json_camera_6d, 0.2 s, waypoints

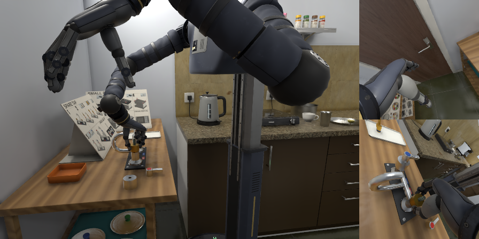R -191 114 909, 2 97 22, 65 -18 74, 32, tips 16 23 124, 24 70 125, 6 70 125, -10 43 56, -22 42 51. L -145 -64 370, 1 98 22, 93 -9 34, 96, tips 15 12 123, 21 -106 124, 4 -106 125, -13 -107 122, -28 -104 102. Base. Camera 392, -1 -98 -22
{"right": {"position": [-0.191, 0.114, 0.909], "rotation": [-0.758, -0.132, 0.639, 0.652, -0.179, 0.737], "gripper": 0.032, "thumb": [0.016, 0.023, 0.124], "index": [0.024, 0.070, 0.125], "middle": [0.006, 0.070, 0.125], "ring": [-0.010, 0.043, 0.056], "little": [-0.022, 0.042, 0.051]}, "left": {"position": [-0.145, -0.064, 0.370], "rotation": [-0.354, -0.202, 0.913, 0.935, -0.092, 0.343], "gripper": 0.096, "thumb": [0.015, 0.012, 0.123], "index": [0.021, -0.106, 0.124], "middle": [0.004, -0.106, 0.125], "ring": [-0.013, -0.107, 0.122], "little": [-0.028, -0.104, 0.102]}, "base": [0.000, 0.000, 0.000]}

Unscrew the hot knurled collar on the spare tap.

{"right": {"position": [-0.192, 0.114, 0.909], "rotation": [-0.760, -0.137, 0.635, 0.650, -0.180, 0.739], "gripper": 0.036, "thumb": [0.015, 0.020, 0.124], "index": [0.024, 0.071, 0.125], "middle": [0.006, 0.073, 0.125], "ring": [-0.010, 0.043, 0.056], "little": [-0.021, 0.042, 0.050]}, "left": {"position": [-0.145, -0.065, 0.370], "rotation": [-0.354, -0.201, 0.913, 0.935, -0.092, 0.343], "gripper": 0.096, "thumb": [0.015, 0.012, 0.123], "index": [0.021, -0.106, 0.124], "middle": [0.004, -0.106, 0.125], "ring": [-0.013, -0.107, 0.122], "little": [-0.028, -0.104, 0.102]}, "base": [0.000, 0.000, 0.000]}
